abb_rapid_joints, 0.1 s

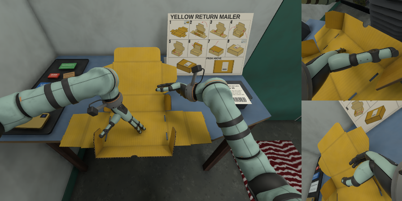R joints 43 22 -12 103 73 -77 118, 589 -32 919, 7 98 -16, 82 -15 -56, 42, tips 13 12 104, 18 67 106, 3 66 105. L joints 76 49 -61 100 120 -101 7, 473 122 827, -11 41 -90, 3 91 41, 81, tips 92 13 55, 23 -120 82, 6 -135 78. Torso joints 172. Base. Head 0 35. Camera 196 0 1285, 67 0 -74, 0 -100 0
T_ROB_R: MoveAbsJ [43.5,21.7,-12.0,103.2,72.8,-76.9,117.8], vmax, fine, tool0;
T_ROB_R: g_MoveTo 41.9;
T_ROB_R: Set_thumb [12.9,12.1,103.9];
T_ROB_R: Set_index [17.9,66.8,105.5];
T_ROB_R: Set_middle [3.4,66.4,105.2];
T_ROB_L: MoveAbsJ [75.9,49.1,-60.7,99.5,119.6,-100.6,6.5], vmax, fine, tool0;
T_ROB_L: g_MoveTo 80.6;
T_ROB_L: Set_thumb [91.5,13.0,55.3];
T_ROB_L: Set_index [23.0,-120.0,81.6];
T_ROB_L: Set_middle [5.6,-135.0,77.5];
Set_torso [171.7];
Set_base [0.0,0.0,0.0];
Set_head [0.1,35.1];

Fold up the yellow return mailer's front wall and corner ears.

T_ROB_R: MoveAbsJ [43.5,21.7,-12.0,103.1,72.7,-76.9,117.8], vmax, fine, tool0;
T_ROB_R: g_MoveTo 41.6;
T_ROB_R: Set_thumb [12.8,12.0,103.9];
T_ROB_R: Set_index [18.2,66.9,105.5];
T_ROB_R: Set_middle [3.9,65.8,105.8];
T_ROB_L: MoveAbsJ [75.4,49.3,-61.1,99.9,119.2,-100.8,6.4], vmax, fine, tool0;
T_ROB_L: Set_thumb [91.5,13.3,55.2];
T_ROB_L: Set_middle [7.6,-119.0,96.5];
Set_base [-0.1,0.0,0.0];
